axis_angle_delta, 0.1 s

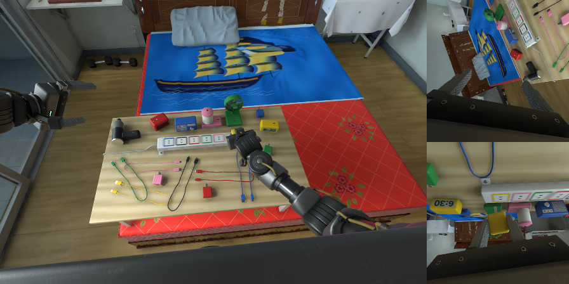R 626 -155 880, 73 1 -69, -14 98 -13, 37. L 573 328 1172, 66 -43 -62, -35 55 -76, 110. Base. Head -5 57. Camera 120 -6 1613, 55 -5 -84, -9 -100 0

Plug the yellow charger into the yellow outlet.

right position: 1.1 0.9 -0.6; rotation: 0.71 -0.01 -0.71 9.2; gripper: 2.7
left position: 0.0 0.0 0.0
base: 0.0 0.0 0.0
